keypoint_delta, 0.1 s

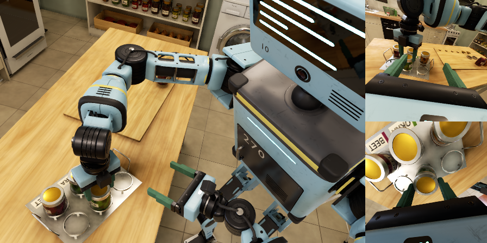R -127 689 389, 1 100 1, 74 -1 67, 59. L 45 586 376, -84 17 52, 53 0 85, 92. Base. Camera 786, 11 70 71, 99 -16 0

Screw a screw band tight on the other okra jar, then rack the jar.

R500506500507500507493500493 L500500500 B500500500
